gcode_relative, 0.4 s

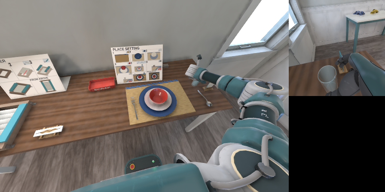R 588 -571 125, 56 -32 -76, -50 -87 0, 80, tips 15 -1 125, 23 94 126, 6 94 125, -10 40 66, -21 39 60. Base. Camera 124 -21 666, 56 -12 -82, -21 -98 0

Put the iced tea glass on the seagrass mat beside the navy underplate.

G91 G1 X18.6 Y-11.5 Z-25.3
